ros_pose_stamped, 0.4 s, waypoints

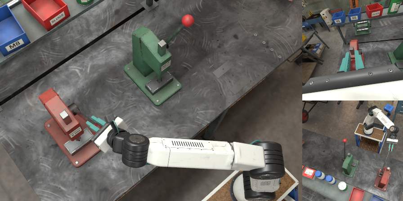R 768 399 558, 87 15 -47, 17 -98 0, 14. Camera 337 521 1694, 30 -26 -92, -64 -77 1
pose: {position: {x: 0.7676, y: 0.3993, z: 0.5576}, orientation: {x: -0.854, y: -0.076, z: -0.513, w: 0.045}}
gripper: {position: 0.0143}

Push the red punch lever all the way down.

pose: {position: {x: 0.8484, y: 0.3995, z: 0.6064}, orientation: {x: -0.844, y: -0.075, z: -0.529, w: 0.046}}
gripper: {position: 0.0142}
